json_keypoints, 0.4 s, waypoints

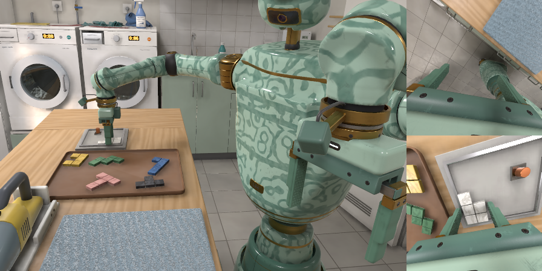R 441 -491 32, 0 1 -100, -37 -93 -1, 60. L 400 406 233, 0 0 -100, 0 -100 0, 110. Base. Camera 715 606 469, -49 -80 -36, -86 51 3
{"right": {"points": [441.2, -491.6, 152.1, 455.4, -453.5, 32.3, 426.0, -527.9, 31.8]}, "left": {"points": [400.7, 405.5, 352.6, 400.5, 340.5, 232.6, 400.4, 470.5, 232.6]}, "base": [0.0, 0.0, 0.000]}

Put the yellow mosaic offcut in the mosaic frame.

{"right": {"points": [457.0, -479.0, 177.4, 478.4, -425.4, 57.7, 436.0, -531.2, 57.1]}, "left": {"points": [400.3, 406.0, 352.8, 400.2, 341.0, 232.8, 400.1, 471.0, 232.8]}, "base": [0.2, 0.2, 0.001]}
